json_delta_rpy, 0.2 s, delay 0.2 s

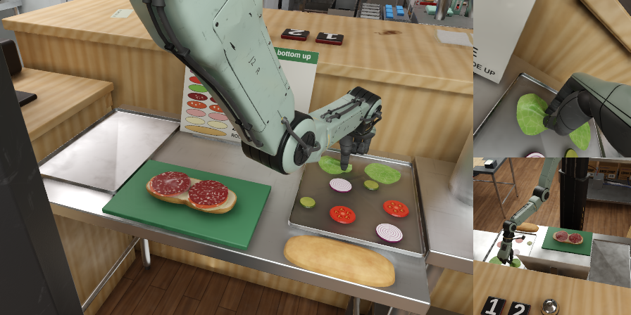R 760 97 22, 0 0 -100, 95 30 0, 0, tips 20 36 148, 24 55 148, 8 52 81, -13 48 73. Base. Camera -117 -299 609, 61 58 -54, 70 -71 4

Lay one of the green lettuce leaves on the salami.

{"arm": {"position": {"x": -0.4, "y": 0.5, "z": 17.9}, "thumb": {"thumb_x": -0.1, "thumb_y": 1.2, "thumb_z": -0.2}, "middle": {"middle_x": 0.0, "middle_y": 0.5, "middle_z": -1.1}, "ring": {"ring_x": 0.0, "ring_y": 0.6, "ring_z": -1.9}}}
